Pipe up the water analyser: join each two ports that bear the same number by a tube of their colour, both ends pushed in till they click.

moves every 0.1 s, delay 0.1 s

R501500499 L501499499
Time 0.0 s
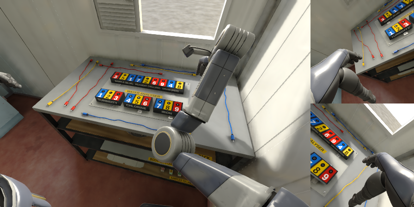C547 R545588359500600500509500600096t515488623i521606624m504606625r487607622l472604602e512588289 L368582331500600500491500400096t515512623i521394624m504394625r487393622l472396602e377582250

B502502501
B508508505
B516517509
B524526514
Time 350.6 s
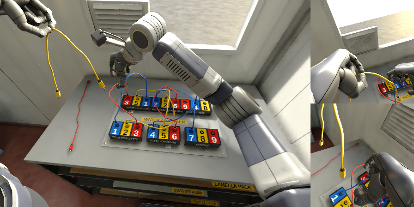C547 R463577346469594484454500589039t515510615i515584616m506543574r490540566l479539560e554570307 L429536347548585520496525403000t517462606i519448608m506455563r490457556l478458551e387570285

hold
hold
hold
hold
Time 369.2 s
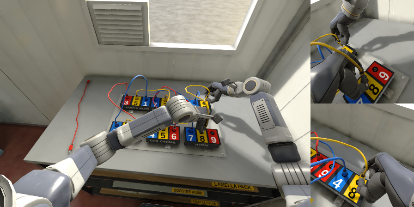C547 R564627372458591501492495600002t517534607i519557609m506545563r490543556l478542551e596606272 L552627329532593484445504416002t519467608i518444610m506455563r490458556l478458551e450611297

L499499499
Rt504524484i507474475
hold
hold
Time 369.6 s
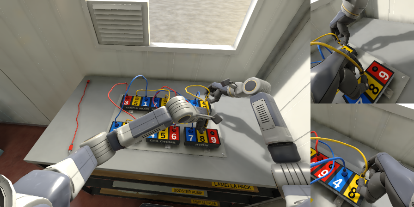C547 R564627372458591501492495600002t517534607i519557609m506545563r490543556l478542551e596606272 L552627329532593484445504416002t519467608i518444610m506455563r490458556l478458551e450611297

R498499499 L498499499
R497499499 L497499499
R497499499
hold
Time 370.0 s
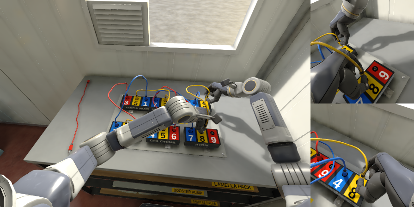C547 R564627372458591501492495600002t519534607i518557609m506545563r490543556l478542551e596606272 L552627329532593484445504416002t519467608i518444610m506455563r490458556l478458551e450611297

hold
R499500500 L498500499
R499501500499500499500t502526482i507474475 L498502499t503470477i507528476r500499500
R498502500499500498500 L498504499499500499500e496500501
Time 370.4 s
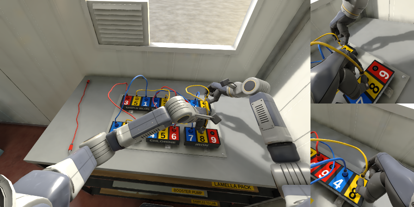C547 R564627372458591501492495600002t519534607i518557609m506545563r490543556l478542551e596606272 L551627329532593484445504416002t519467608i518444610m506455563r490458556l478458551e450611297

R498504500500500497500 L497505499e496500500
R499506499500500498500 L497506500
R499506499500500499500 L499507499
R499506499 L499508499
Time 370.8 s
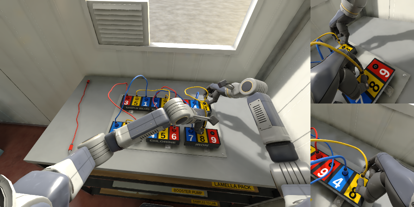C547 R564630372461592500492497600002t519534607i518557609m506545563r490543556l478542551e595606272 L551630329532593483445504416002t519467608i518444610m506455563r490457556l478458551e448612296

R499505499 L499508498
R499506499 L499509499
R499508499 L499510499
R499510499 L499510499
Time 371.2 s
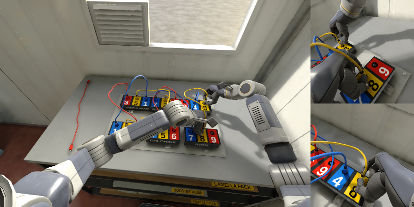C547 R564632373461592501492496600002t519534607i519557608m506545563r490543556l478542551e595607272 L551632329533593483445504417002t519466608i518444610m506455563r490457556l478458551e448613295

R499511499 L499509499
R499509499
R499509499
Rt500526482i506473478
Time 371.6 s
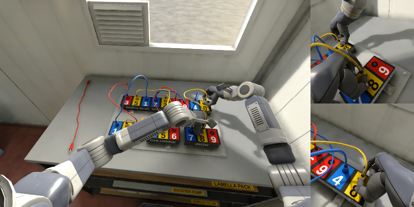C547 R564633373461592501492495600002t520534607i519557607m506545563r490543556l478542551e595608272 L551633329533593483445505417002t520466607i518443610m506455563r490457556l478458551e448614295

hold
hold
hold
hold
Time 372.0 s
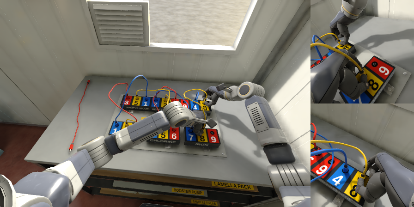C547 R564633373461592501492495600002t519534607i519557607m506545563r490543556l478542551e595608272 L551633329533593483445505417002t520466607i518443610m506455563r490457556l478458551e448614295

hold
hold
hold
hold
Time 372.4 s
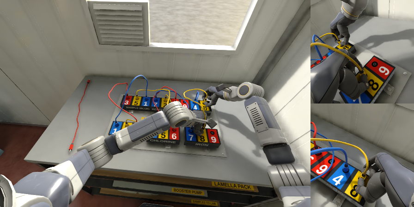C547 R564634373461592501492496600002t519534607i519557608m506545563r490543556l478542551e595608272 L551633329533593483445505417002t520466607i518443610m506455563r490457556l478458551e448614295

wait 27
Rt501526481i506473479
hold
hold
hold
hold
hold
hold
hold
hold
hold
hold
hold
hold
hold
hold
hold
hold
hold
hold
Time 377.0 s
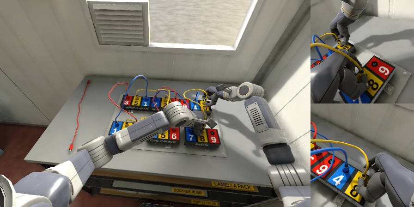C547 R563634373461592501492496600002t518534607i519557608m506545563r490543556l478542551e594608272 L551633329533593483445505417002t520466607i518443610m506455563r490457556l478458551e448614295

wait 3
R500501499t501524483i505476483 L500502500i507528476
R501498499t500511494i502489494 L500498500t501476484i506524481m500500502r500501501l500501501
R501497499t500499500i500501500 L500497499t499488493i502510491m500501506r500503503l501503503
Rt500498500i500502500 L500497499500500500500t498501498i500495497m500501510r500502508l501502507
R500495499500500499500t500496500i499503499 L500496499t498504499i499492498r500501505l501502508
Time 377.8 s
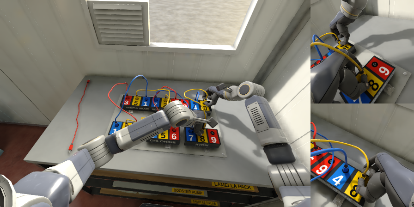C547 R563633372461592500492497600002t518534607i519557608m506545563r490543556l478542551e594608271 L551632328532593483445503416002t520466608i518444609m506456565r490458557l478459552e448613295

R499493499499500498500t500496500i499504500 L500493500500500501500t498505500i499492499r500500503
R499490499498500498500t500496499i499505499m500499504r500498503l501498502 L499490499499500502500t499504500m500500502r500500502
R500487498498500497500t500499499i500504500m500498507r500499503l500499503 L499489498499500502500t500501500i500499500m500500502l500500503
R500488498i500502500m500498507r500498506l501498506 L499489498499500502500r500500502l500500501
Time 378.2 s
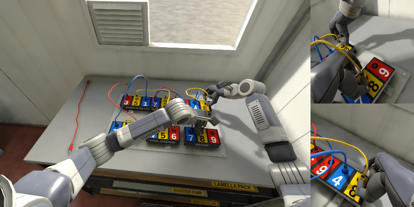C547 R564631372463593499492498600009t518529607i518562608m506544563r490543556l478541552e595606272 L551630328531593482445502416010t517471606i518435607m506456573r490459563l479461559e449612296

R499492499499500498500t499501500m500500506 L499491498r500500502
R499495499m500501505l500500503 L499496499500500501500l500500499
Rr500500502l500500502
Rr500500502l500500502
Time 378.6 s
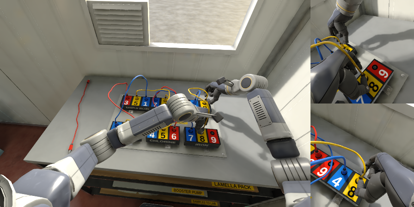C547 R564627372466594497492500600009t518529606i518564608m506543572r490541562l479539557e596604274 L551627328529594481445500416010t518471606i518435607m506456574r490459566l479461560e451610298

Rr500500502
Rr500500502
hold
Rr500499501
Rr500499501 L499500499
hold
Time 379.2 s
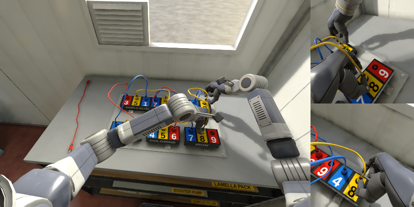C547 R564627372466594497492500600010t517529607i518564608m506544574r490540566l478539559e596604274 L551627328528594481445500416010t518471606i518435607m506456574r490459566l479461560e451609298

hold
hold
Rt500504500i500496500 Lt500496500i500504501
Rt500505500i500495500 Lt500495500
Ri500495500 Li501505500
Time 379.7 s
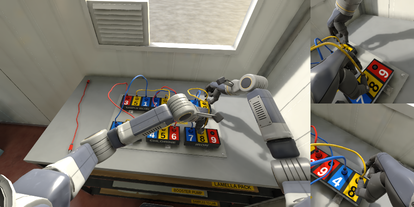C547 R564627372466594497492500600007t517531607i518562608m506544574r490540566l478539559e596604274 L551627328528594481445500416007t518469606i518437608m506456574r490459566l479461560e451609298

Rt500503500i501495500 Li501506500
Ri501495500
Rt500502500i501495500 Lt500499500i500505500
Rt500502500i500495500 Lt500498500i500505500
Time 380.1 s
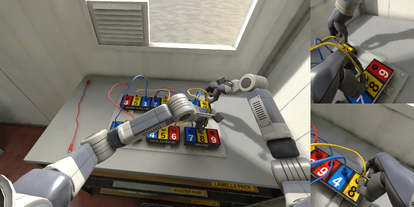C547 R564627372466594497492500600000t517535607i519556608m506544574r490540566l478539559e596604274 L551627328528594481445500416001t518466606i519443608m506456574r490459566l479461560e451609298

Rt500503499i500495499 Lt500497500i501505499
Rt500503500i500500499 Lt500497500i501505499
R499500499t500504499i500500499 Lt500496500i500501500
Rt500505499 Lt500499499i500500499
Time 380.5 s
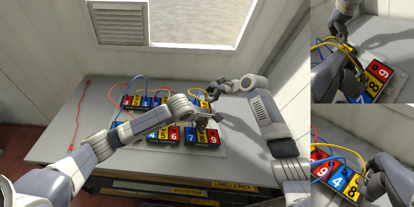C547 R564627372466594497492500600000t517537607i519555609m506544574r490540566l478539559e596604274 L551627328528594481445500416000t518464607i519447609m507456574r490459566l479461560e451609298

Rt500505500 Lt501490494i502511493m500500498r500500499l500499499
Lt503480486i505521484m500500497r500500497l501500497
Rt501505497i501494497 Lt504473479i506526477m500500497l501500497
Rt503515489i504483489m500500498r500501498l500500498 Lt504474480i506525478m500500497r500500497l501499497
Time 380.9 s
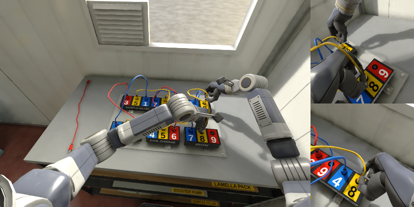C547 R564627372466594497492500600000t517539607i518556609m506544574r490540566l478539559e596604274 L551627328528594481445500416000t518462606i519448608m507456572r490459564l479461558e451610298

Rt505524481i506476481m500500497r500500497 Lt504476482i506523480m500500497r500500497l501500497
Rt505527478i507474478m500500497l501500497 Lt503480487i505520485m500500497l501500498
Rm500500497r500500497 Lt502483490i504517488m500500497r500500497l500500498
Rm500500497r500500497l501501498 Lt501487493i503514491m500500497l500500498
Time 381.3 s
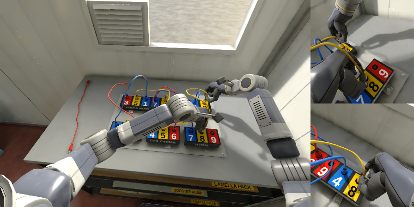C547 R564627372466594497492500600000t517540606i519554608m507544571r490540563l479539557e596604274 L551627328528594481445500416000t518462605i519448608m507456569r491460561l480461555e451610298

R499501500m500500497r500500497l501501498 L499501499t501488493m500500497r499500497l500500498
R499504499m500500497r500500497l500500498 L499504499i503514491m500500497l500499498
R499508499m500500497l500500498 L499507499m500500497r500499498l500499498
R498512499m500500497r500501497l500500498 L499511499t502484492i504516490
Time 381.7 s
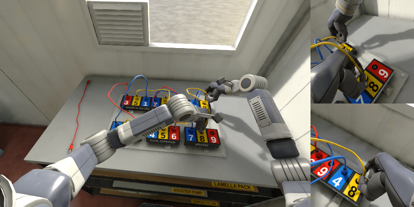C547 R564628372466594498492499600000t517541606i519554608m507544567r490540560l479540554e596604274 L551627328529594481445500416000t518463605i519448607m507456565r490460558l479460552e451610299

R497516499m500500497l500501498e499504497 L500515498t502482490i504518488m500499498l500499499
R496520498i506475480l500501498 L501518498t502479488i504520486r499499499
R498521499m500501498r499501499 L501519499t503477486i505521484
R499522500t505525481i506475481l500501499 L500520500t503475484i505523482r499499499
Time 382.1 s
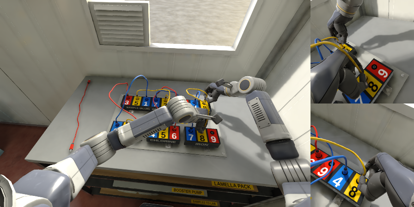C547 R564629374466594500493497600000t518541605i519554606m507544564r490541557l478541552e597605275 L552628330530594483445502416000t519463604i520448606m507455562r490458556l478459551e451611299

R500522500497499500500r500501499 L499520501t503474484i505524482r500499499l500499500
R501518500r500501499 L498518501
R501518499 L497515499r500499500
R501518497r500501499 L497515498
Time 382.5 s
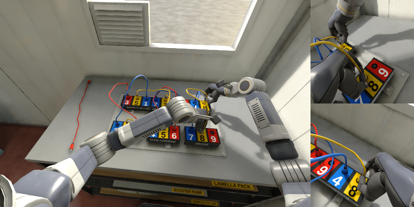C547 R565629374465594500492497600000t518540605i519554606m507545563r490542556l478542551e596605275 L552629330530594483445502417000t519462603i520448606m507455562r490457556l478458551e451611299

R499518497 L498515497
R498518497 L499515496
R498518498 L500515497
R498518499 L500515499
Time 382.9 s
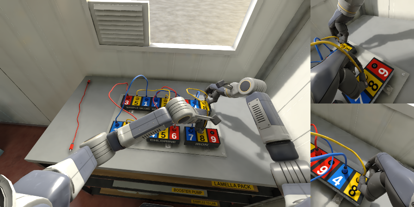C547 R565629373465594500492497600000t518540604i519554606m507545563r490543556l478542551e596606274 L551629329530594483445502416000t519462603i520447606m507455562r490457556l478458551e451612298

hold
hold
R499506499 L500504499e500497503
R500495499 L501495500
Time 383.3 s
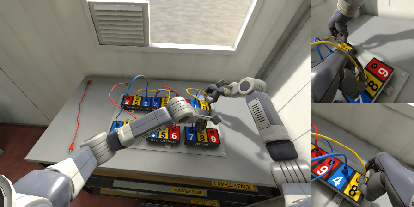C547 R565629373465594499492498600000t518540605i519554606m507545563r490543556l478542551e596606275 L552629330530594482445502416000t518462604i520447606m507455562r490457556l478458551e451611299

R500494500 L501493500i506525481
Lt504475481i506525479
R499498497t505527479i506476479 L499498497t504474481
R499501497t505527478i506475478 L499501498
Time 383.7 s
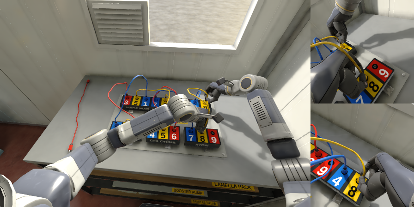C547 R564628371466594497492500600000t517540606i519553608m507545563r490543556l478542551e596604273 L551628328528594481445499416000t518462606i519448608m507455562r490457556l478458551e451609298

hold
hold
Lt503477484i505523482r500499499l500500499
Lt503481488i505520486m500499498r500499498
Rt505526479i506475479 Lt502483490i504518488
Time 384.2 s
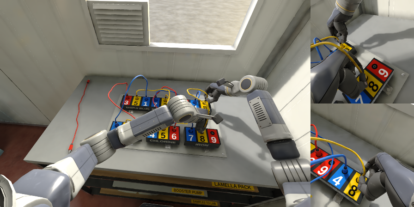C547 R564628371465594497492500600000t517541606i519554608m507545563r490543556l478542551e596605273 L551628328528594481445500416000t518462605i519447608m507455562r490457556l478458551e451610298

R500501499t503517491i503484490m500500502r500499502l500499501 Lt501490494i502510492m500500501r500501501l501501501
R501501499t499493505i498508504m500499506r500498506l501499503 L498501500t500502500i500495498m500501505r500503506l501502505
R502501499t497472508i496528507m500497509l501497506 L497500501t499510500i498484500m500504510r500503509l501503508
R503501499t497469507i496532507m500499506l501498507 L496498501t499514501i497483500m499501510r500501506l501502507
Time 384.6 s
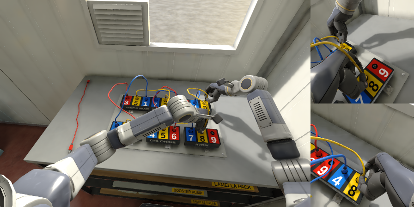C547 R565628372466594497492500600000t517539609i518556610m507544567r490541559l478541553e596605274 L551629328528594481445500417000t518463605i519445607m507455564r490459558l478460553e451610298

R502499500t497475503i497526503m499500506r500500502 L496495502t499514502m499501508r500500502
R501496500t499490500i499509500r500500502 L495492502t499506501i499496500m500499504r500500502
R501494499t500497500i500501500r500500502 L493485503t500501500l500500501
R503493499t501500500i501498500r500500502l500500501 L491476504r500500502l500500501
